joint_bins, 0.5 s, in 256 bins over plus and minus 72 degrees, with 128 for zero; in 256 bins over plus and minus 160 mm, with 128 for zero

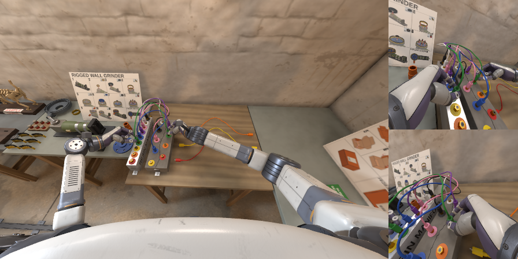R joints 42 16 -70 88 15 -34 97, 560 138 91, 2 78 -62, 100 0 3, 2, tips 17 35 124, 16 58 125, 7 45 63, -10 43 56, -22 42 51. L joints 0 25 21 95 83 -73 -1, 497 302 111, 3 -83 -55, -100 0 -5, 2, tips 17 -34 124, 16 -58 126, 6 -45 63, -10 -43 56, -22 -41 51. Torso joints 810. Base. Head 0 52. Camera 122 -2 656, 62 0 -78, 0 -100 0

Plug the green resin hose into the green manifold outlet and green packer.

127 127 129 129 125 125 130 0 128 128 128 128 128 128 128 128 128 128 128 128 128 128 128 129 129 127 127 129 127 126 0 127 128 128 128 128 128 128 128 128 128 128 128 128 128 128 128 128 128 128 128 128
